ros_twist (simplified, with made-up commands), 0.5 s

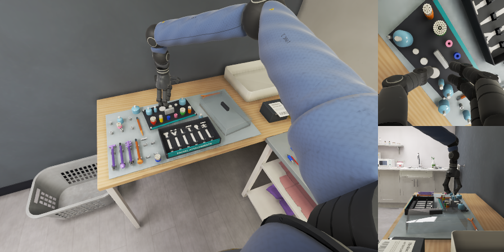R 927 -223 113, -1 0 -100, -80 60 1, 31, tips 0 -27 177, 15 26 178, -15 26 178. Camera 133 -36 764, 63 -26 -73, -38 -93 0

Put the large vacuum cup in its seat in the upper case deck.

twist: {linear: {x: 0.129, y: 0.226, z: -0.002}, angular: {x: 0.00, y: 0.00, z: -1.23}}
gripper: {position: 0.031}
thumb: {thumb_x: 0.000, thumb_y: 0.000, thumb_z: 0.000}
index: {index_x: 0.000, index_y: 0.000, index_z: 0.000}
middle: {middle_x: 0.000, middle_y: 0.000, middle_z: 0.000}
